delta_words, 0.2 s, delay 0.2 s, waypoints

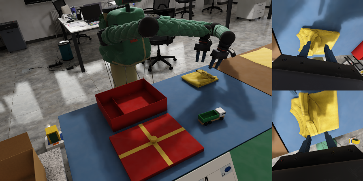R 403 649 1364, -19 95 -26, -87 -29 -41, 46. L 461 650 1244, -32 95 1, -86 -29 -41, 46. Camera 761, -5 53 84, 99 10 0

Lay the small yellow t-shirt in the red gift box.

R left 41 near 19 tipaway 4 tipright 8 open 3 L left 42 near 20 tipaway 4 tipright 8 open 3
